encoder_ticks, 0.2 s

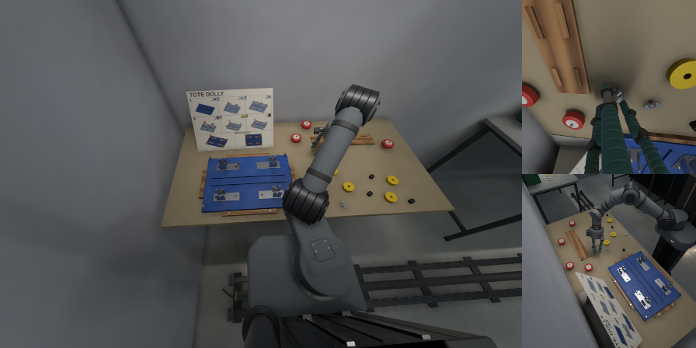R joints -10 47 49 85 10 52 -18, 625 -178 32, 22 19 -96, -73 -62 -29, 43. Torso joints 731. Base. Camera 11 164 734, 56 -4 -83, -6 -100 0
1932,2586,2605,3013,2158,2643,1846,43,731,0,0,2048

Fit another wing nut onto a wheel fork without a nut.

1931,2660,2615,3045,2314,2662,1646,41,731,0,0,2048
